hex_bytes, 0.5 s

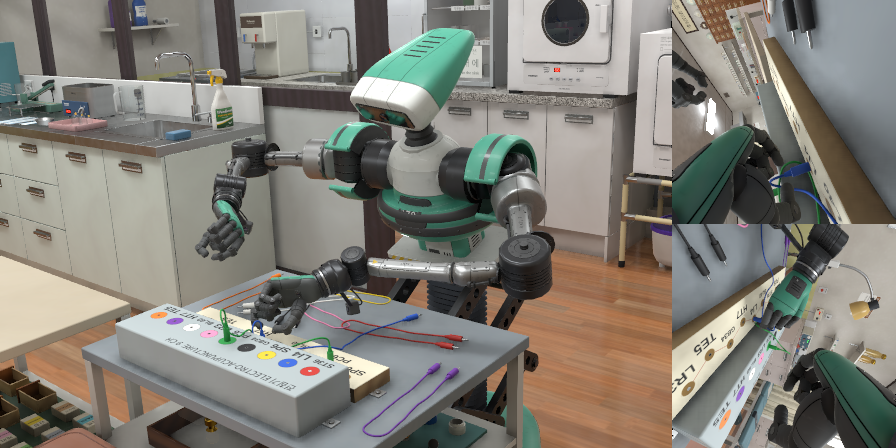R -295 509 1533, -60 46 -65, 74 1 -67, 8, tips 18 30 107, 18 64 108, 6 43 75, -10 40 66, -21 39 59. L -170 613 1386, -49 42 -76, 85 4 -53, 12, tips 17 -28 107, 17 -66 108, 6 -43 74, -10 -40 66, -22 -40 59. Base. Camera 676, -1 28 96, 100 5 0

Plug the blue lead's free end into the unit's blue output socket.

A10C4B4798B2D5E8AEEA8800800800800800800800800800800800800800800800393B9969F88B7FD875DF8800800800800800800800800800800800800800800800800800800
